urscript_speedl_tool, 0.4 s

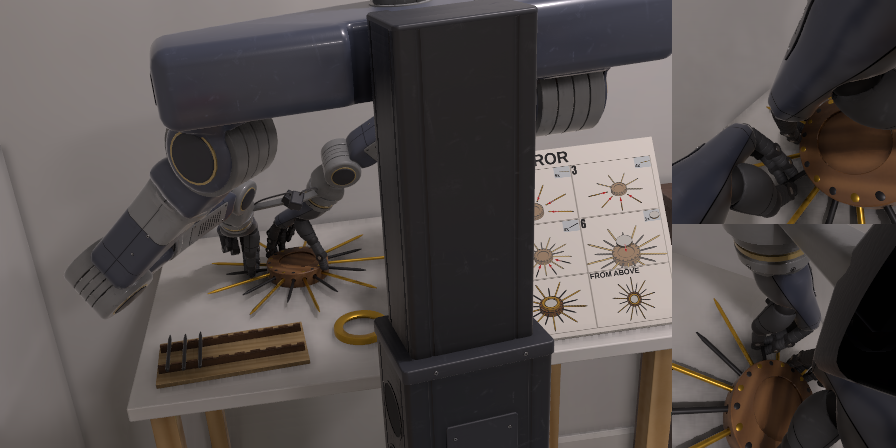R -134 648 1320, -1 100 -1, -82 0 57, 96, tips 15 -17 120, 21 112 121, 4 111 123, -12 105 122, -28 101 104. L -224 657 1313, -3 100 -1, 12 0 -99, 1, tips 15 -38 124, 24 -54 126, 7 -55 125, -10 -43 56, -22 -42 51. Base. Camera 1479, -4 40 91, 100 9 0

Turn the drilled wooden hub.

speedl(in_tool([0.000, 0.000, 0.000, 0.00, 0.00, 0.00]), a=5) # right
rq_move(0) # right
set_thumb([0.000, 0.000, 0.000]) # right
set_index([0.000, 0.000, 0.000]) # right
set_middle([0.000, 0.000, 0.000]) # right
set_ring([0.000, 0.000, 0.000]) # right
set_little([0.000, 0.000, 0.000]) # right
speedl(in_tool([0.006, 0.000, -0.002, 0.00, 0.00, 0.00]), a=5) # left
rq_move(255) # left
set_thumb([-0.003, 0.028, 0.010]) # left
set_index([0.001, -0.014, 0.005]) # left
set_middle([0.000, -0.014, 0.005]) # left
set_ring([0.000, 0.000, 0.000]) # left
set_little([0.000, 0.000, 0.000]) # left
set_base([0.000, 0.000, 0.000])
